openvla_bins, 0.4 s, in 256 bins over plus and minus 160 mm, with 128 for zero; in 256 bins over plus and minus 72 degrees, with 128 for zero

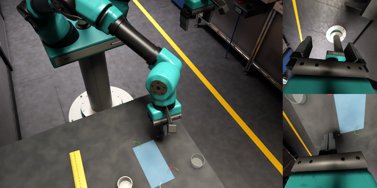R 78 115 795, 9 81 57, -94 26 -21, 1. L 201 -270 896, 0 65 76, -88 37 -31, 94. Camera 1607, 0 -65 -76

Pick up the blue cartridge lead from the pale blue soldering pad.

127 126 127 129 126 125 5 127 131 126 128 127 129 236
